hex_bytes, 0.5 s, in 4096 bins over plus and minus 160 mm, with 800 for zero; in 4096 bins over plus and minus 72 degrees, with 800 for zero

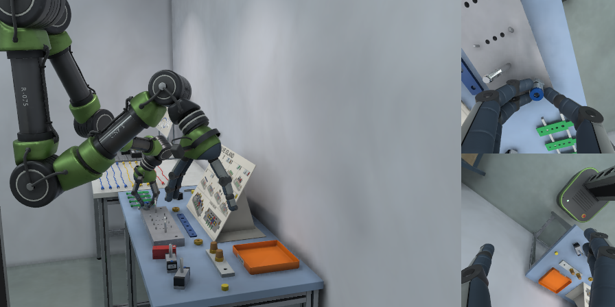R -62 306 993, 0 100 0, -88 0 48, 126, tips 0 -75 146, 12 74 147, -12 74 147. L -334 595 1872, 1 100 0, -99 1 17, 14, tips 0 16 144, 12 -15 146, -12 -15 146. Base. Camera 1453, 0 21 98, 100 0 0

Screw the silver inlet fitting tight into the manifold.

8007FF8018008008000008008008008008008008008008008147EF8078007FB1FCD158008238028007E28018007D8801800800800
